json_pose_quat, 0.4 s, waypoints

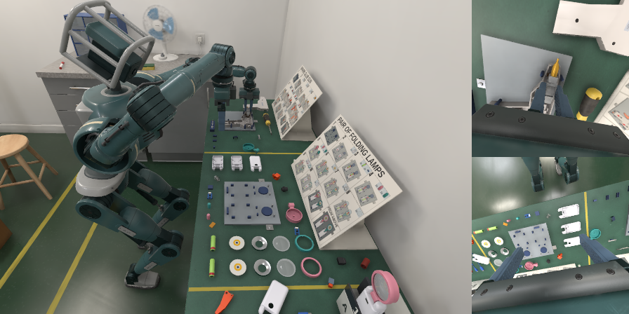R 406 -93 284, 0 0 -100, 0 100 0, 110. L 553 444 56, 0 0 -100, 100 0 0, 18. Base. Camera 411 -849 695, 5 79 -61, 100 -3 4
{"right": {"position": [0.406, -0.093, 0.284], "rotation": [0.000, 0.000, -1.000, 0.000], "gripper": 0.110}, "left": {"position": [0.553, 0.444, 0.056], "rotation": [0.001, 0.708, 0.707, 0.001], "gripper": 0.018}, "base": [0.000, 0.000, 0.000]}

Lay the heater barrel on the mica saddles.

{"left": {"position": [0.552, 0.445, 0.047], "rotation": [0.001, 0.711, 0.704, 0.001], "gripper": 0.011}}
